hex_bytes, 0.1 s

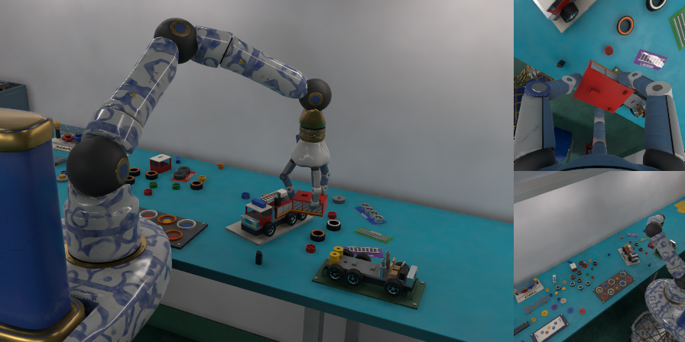R 136 589 1256, -1 100 0, 95 0 -31, 60, tips 0 -37 146, 33 19 146, -33 19 146. Base. Camera 757, 1 39 92, 100 -2 0

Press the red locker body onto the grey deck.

78A9458057FC800869AF4800800800800800800800800800800800800
